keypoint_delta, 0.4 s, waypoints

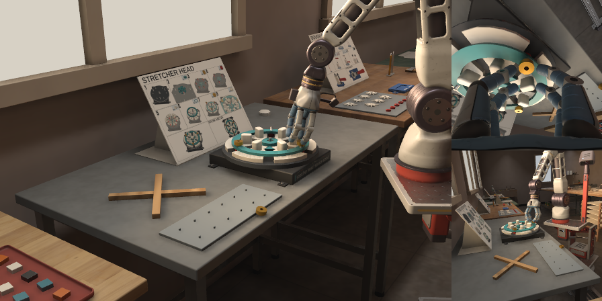R 200 477 1437, -25 97 -1, 5 1 -100, 32, tips 18 -24 146, 18 24 147, -18 24 146, -18 -24 146. Base. Camera 584, -1 34 94, 100 2 0

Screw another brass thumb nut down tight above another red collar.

R499509507487500467523500485t500502500i500497500m500498500r500503500 B500500500
